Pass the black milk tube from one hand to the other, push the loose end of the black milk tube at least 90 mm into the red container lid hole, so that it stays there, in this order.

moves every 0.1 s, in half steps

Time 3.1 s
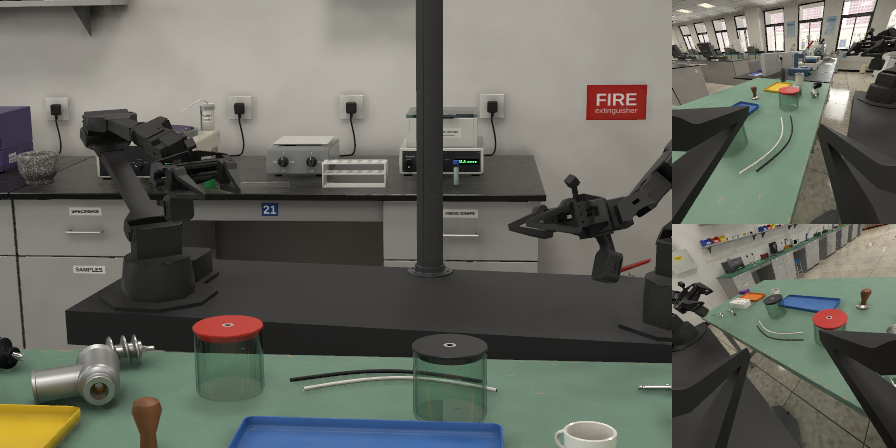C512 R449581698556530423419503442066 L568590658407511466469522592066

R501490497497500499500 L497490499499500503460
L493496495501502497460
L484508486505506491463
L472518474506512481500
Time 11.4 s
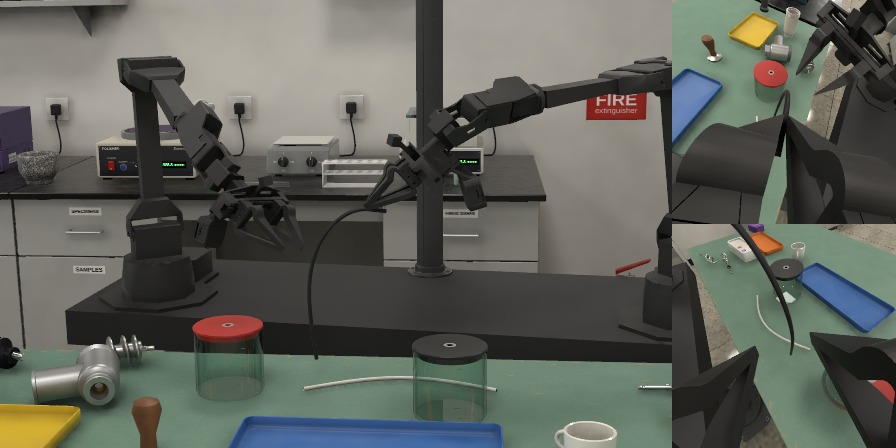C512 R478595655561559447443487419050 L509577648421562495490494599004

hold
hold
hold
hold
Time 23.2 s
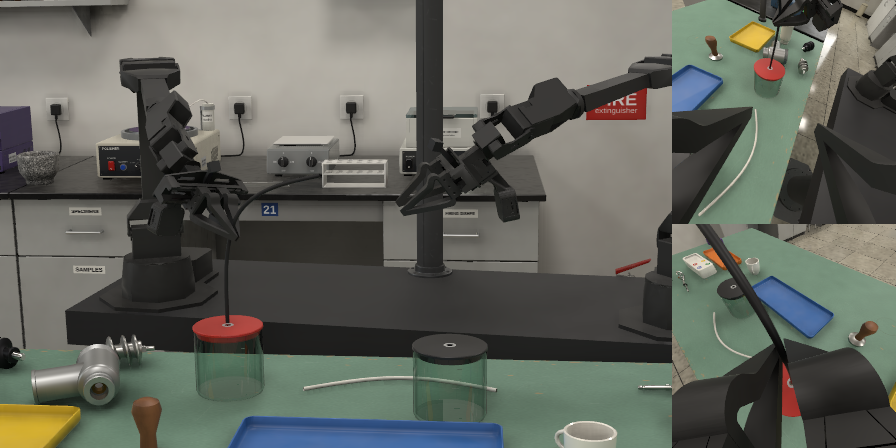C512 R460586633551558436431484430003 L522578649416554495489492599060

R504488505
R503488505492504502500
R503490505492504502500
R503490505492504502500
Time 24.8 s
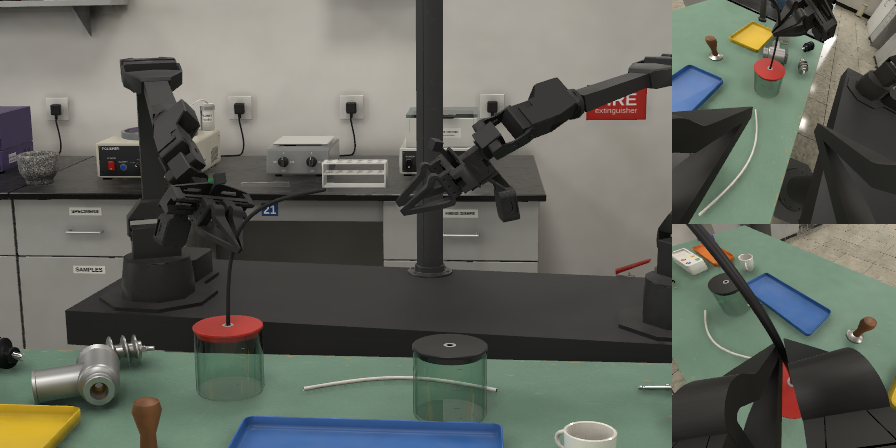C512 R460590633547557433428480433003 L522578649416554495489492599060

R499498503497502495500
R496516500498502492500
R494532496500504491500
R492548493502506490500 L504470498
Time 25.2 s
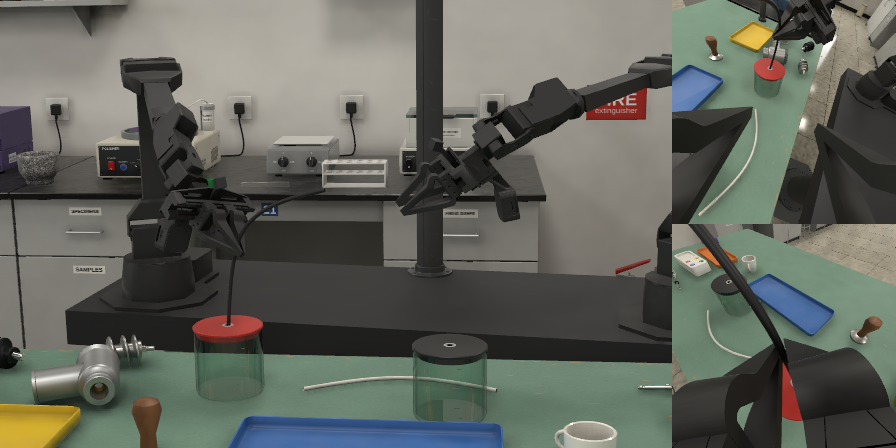C512 R461593634549556433428481433003 L522578649416554495489492599060

R493558490505508487500
R493560490506508486500
R493558490506508486500
R493550490506508486500
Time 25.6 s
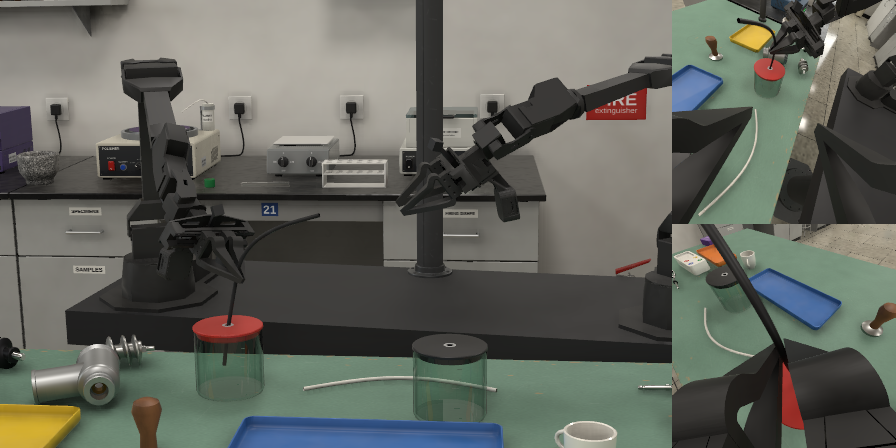C512 R460603633550555433427487434003 L522578649416554495489492599060

R494542492
R495532494504506489500
R496522495
R496512497
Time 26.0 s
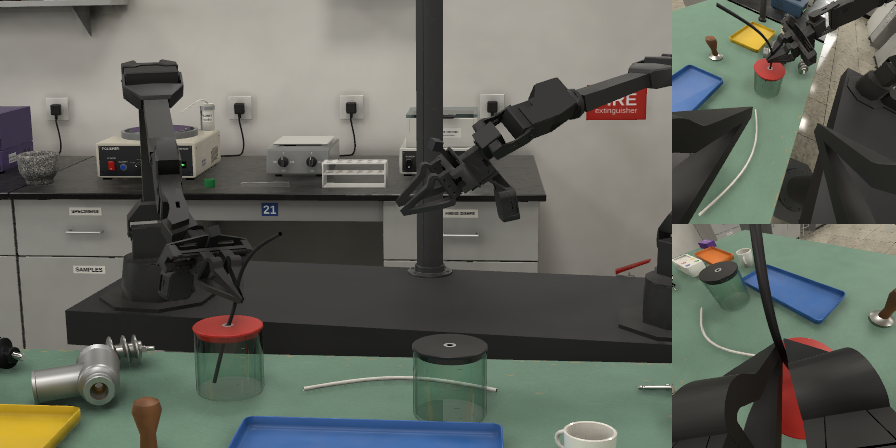C512 R460610632551554433425491435003 L522578649416554495489492599060

R496504497502502495500
hold
hold
hold
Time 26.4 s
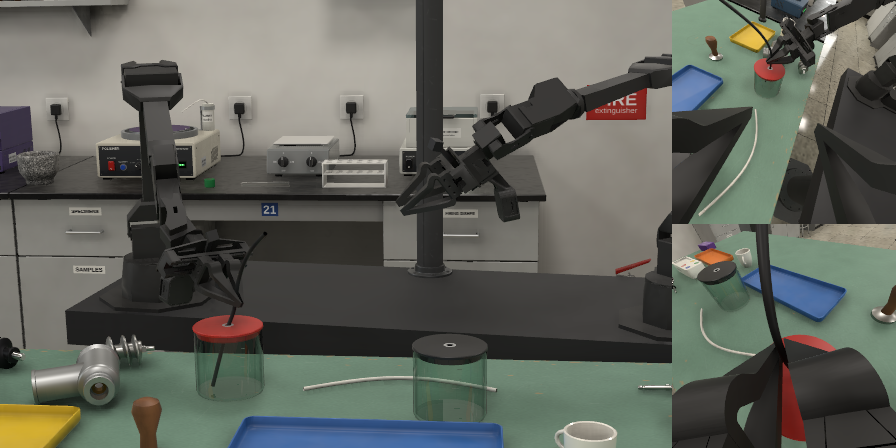C512 R459611632551554434424493435003 L522578649416554495489492599060

hold
hold
hold
hold
R499502498500504504500
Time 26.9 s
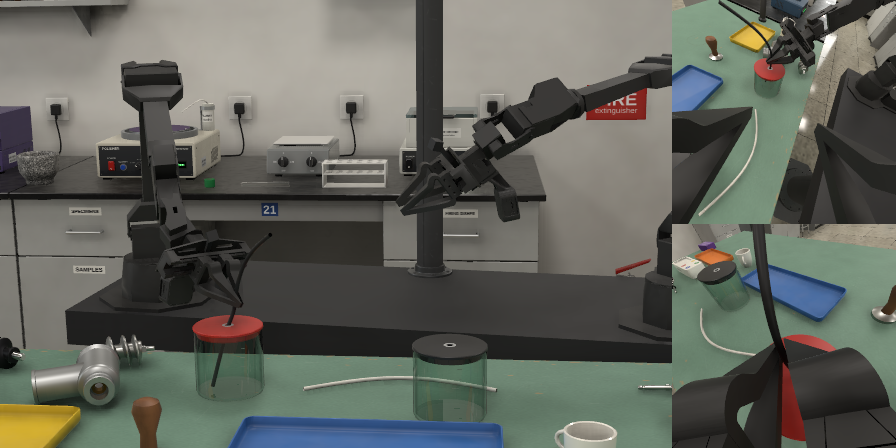C512 R459611632551554434424493435003 L522578649416554495489492599060

R498508496498506510500
R499512498500508513500
R503512501500508513500
R503508501500506509500
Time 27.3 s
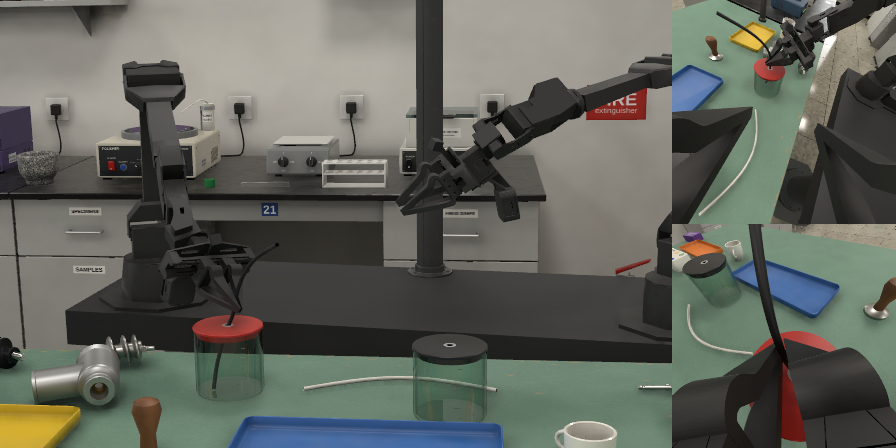C512 R459613631545557431422488439003 L522578649416554495489492599060

hold
hold
hold
hold
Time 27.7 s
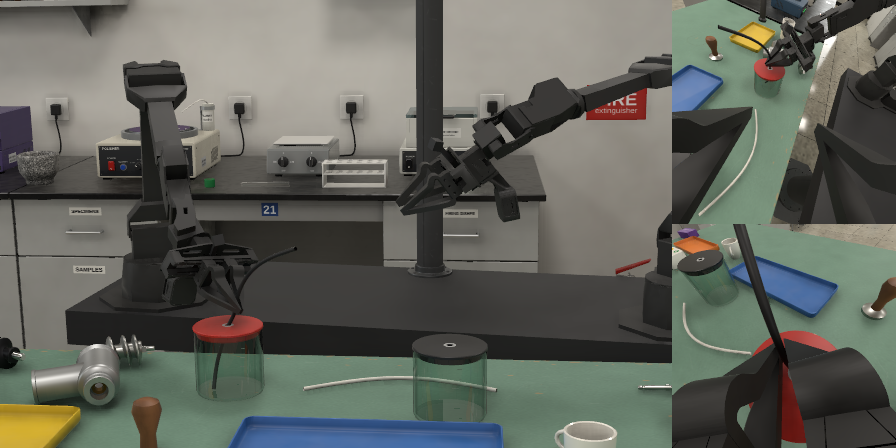C512 R459613631544558431421487439003 L522578649416554495489492599060

hold
hold
hold
R498500501500500500533
hold
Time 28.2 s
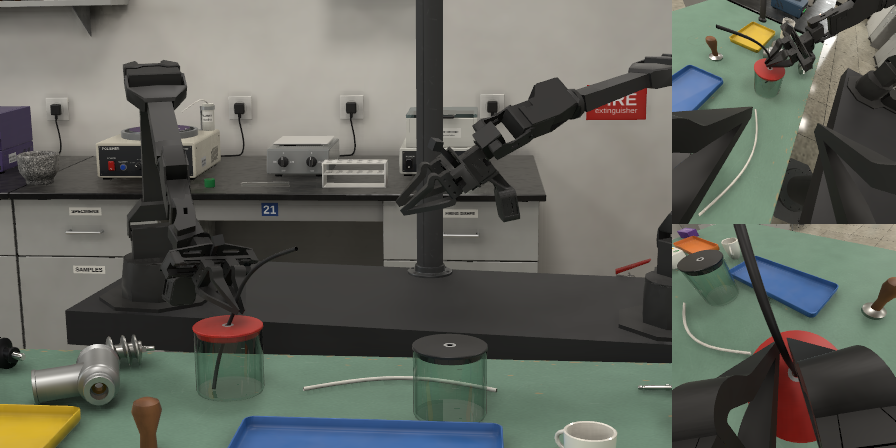C512 R459614631544558431421487439024 L522578649416554495489492599060

hold
hold
hold
R499494498
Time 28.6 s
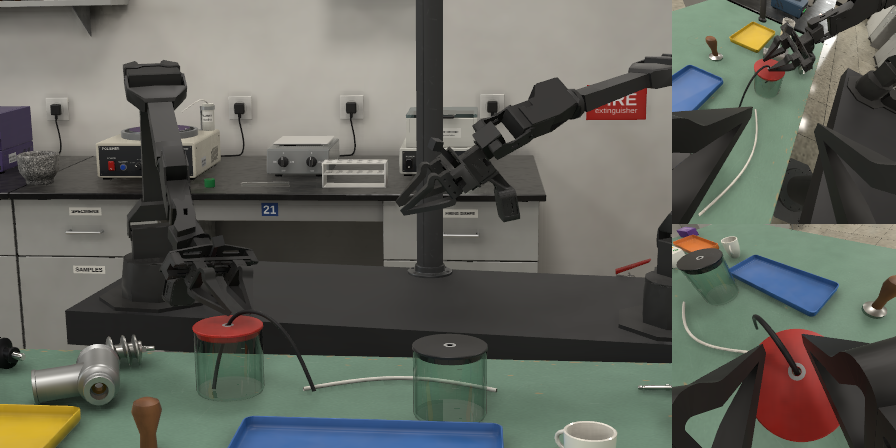C512 R459614632544558431421487439036 L522578649416554495489492599060

R497490499
R494478505
R488462512
R478438524496498497500
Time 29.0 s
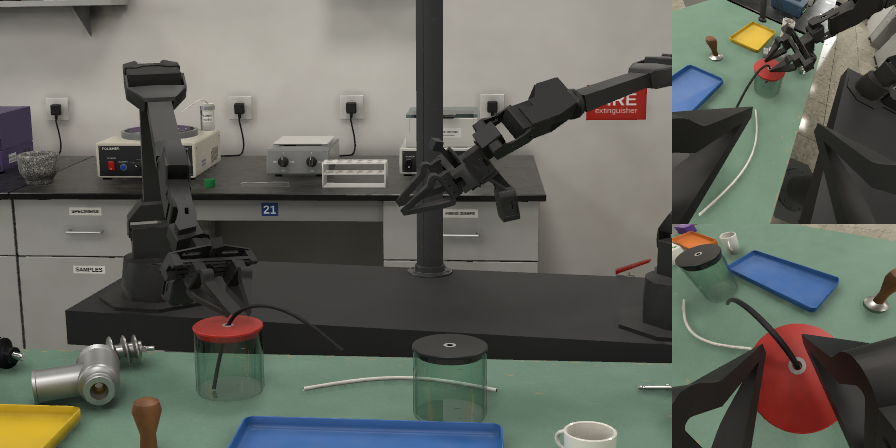C512 R458614633543560433421489440036 L522578649416554495489492599060

R468416535493494495500
R459410549494490492500
R453414559495488489500
R452422561497488488500
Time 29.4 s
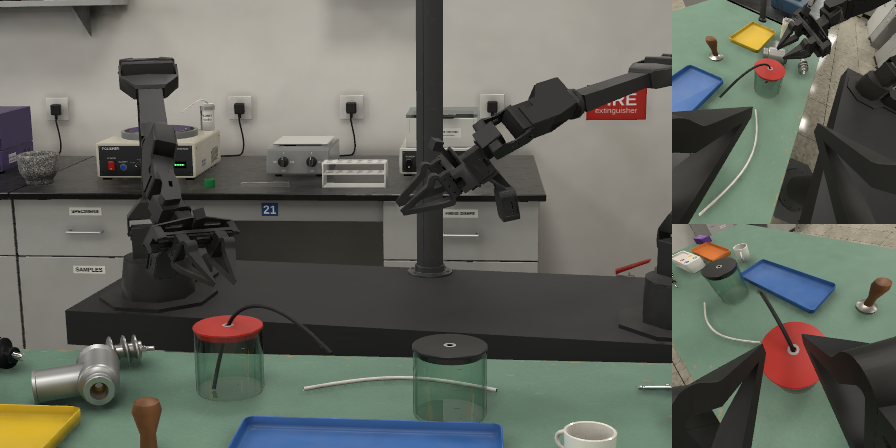C512 R453604639548558434423492437036 L522578649416554495489492599060

R456432557497488488500
R465442546499490489500
R474452537498492492500
R484462526497494495500
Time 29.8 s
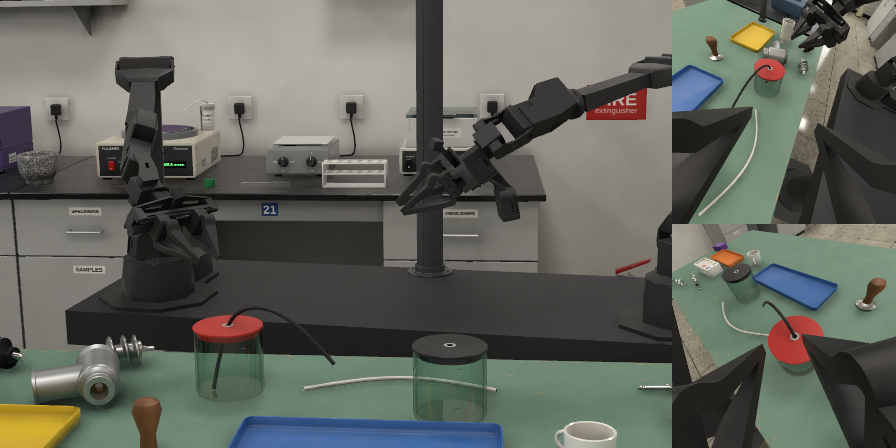C512 R446597647556555438427497432036 L522578649416554495489492599060

hold
R497480508496498497500
hold
hold
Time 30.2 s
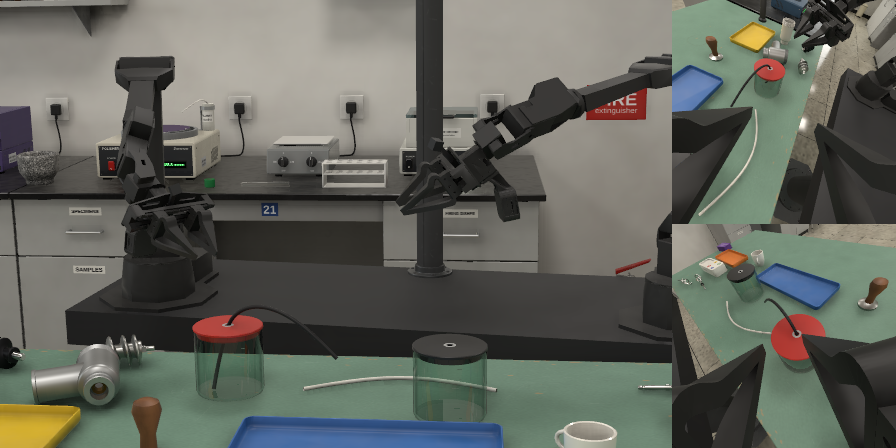C512 R446596649557555439428498431036 L522578649416554495489492599060

hold
hold
hold
hold
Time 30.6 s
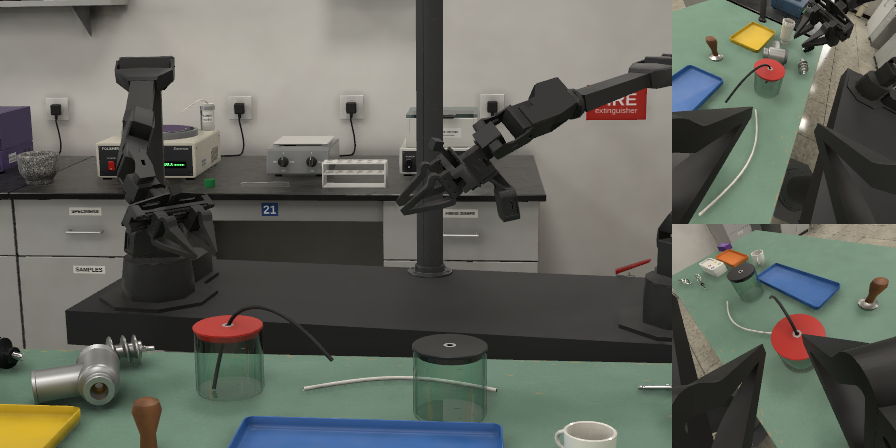C512 R446596649557555439428498431036 L522578649416554495489492599060

hold
hold
hold
hold
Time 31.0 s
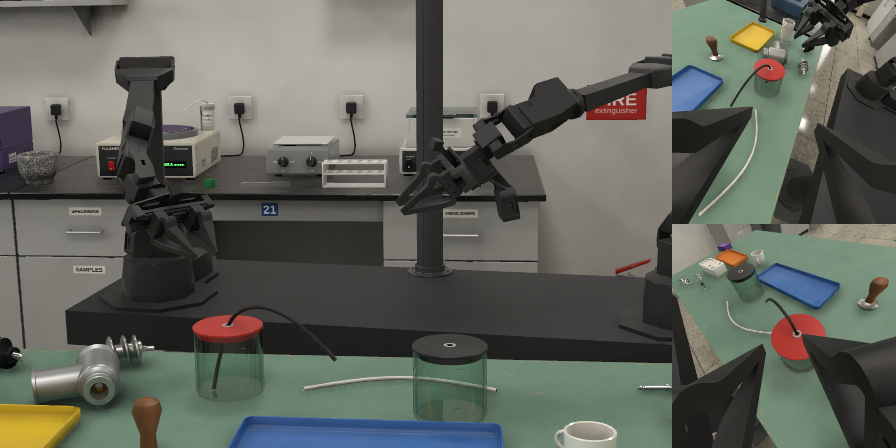C512 R446596649557555439428498431036 L522578649416554495489492599060

hold
hold
hold
hold
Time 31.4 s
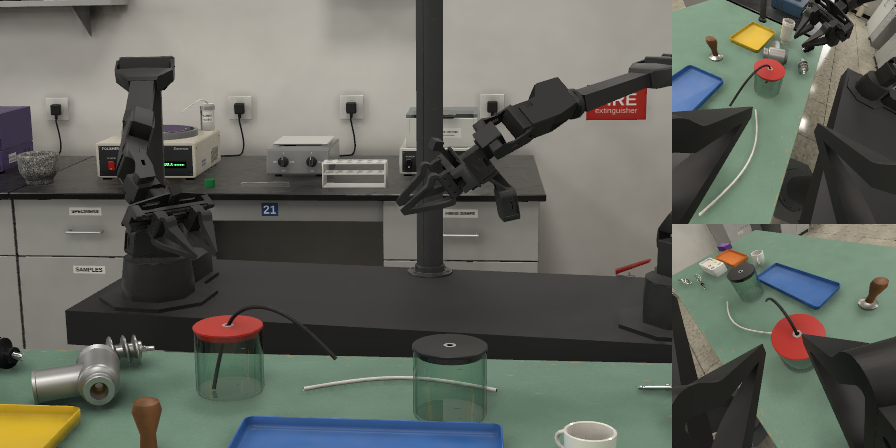C512 R446596649557555439428498431036 L522578649416554495489492599060

hold
hold
hold
hold
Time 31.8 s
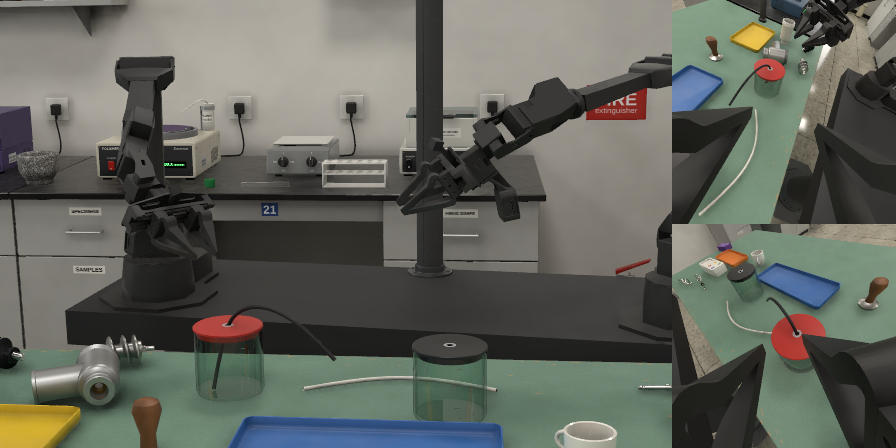C512 R446596649557555439428498431036 L522578649416554495489492599060

hold
hold
hold
hold
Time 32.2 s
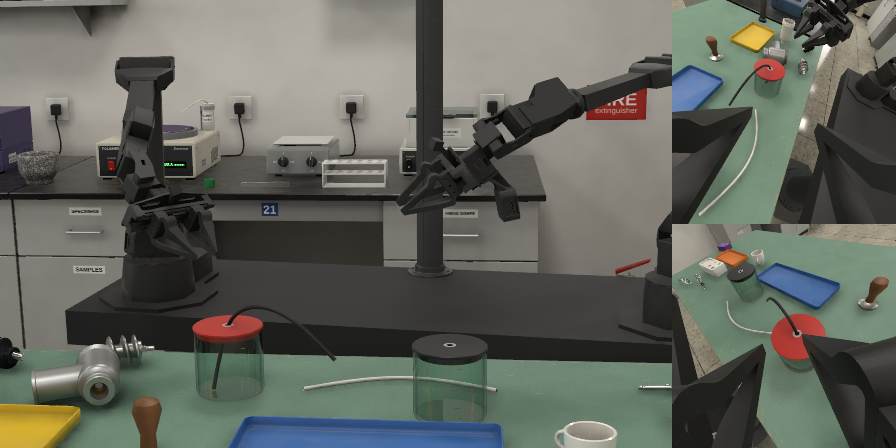C512 R446596649557555439428498431036 L522578649416554495489492599060

done
